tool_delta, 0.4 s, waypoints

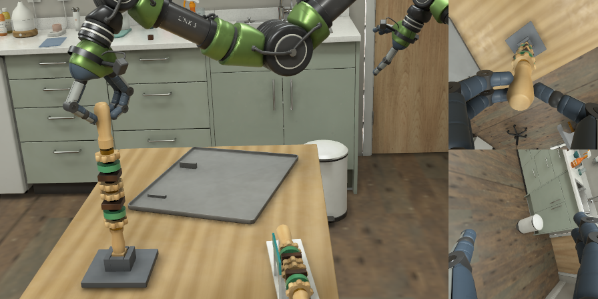R 457 434 1960, -45 54 71, 19 -72 67, 126, tips 0 -75 146, 12 74 147, -12 74 147. L -247 352 1119, 2 100 4, -70 4 -72, 22, tips 0 19 129, 12 -20 130, -12 -20 131. Base. Camera 675, -2 35 94, 100 6 0

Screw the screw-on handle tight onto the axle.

R500500500500500500500t500500500i500500500m500500500 L500498500499496417508t500504500i500497500m500496500 B500500500
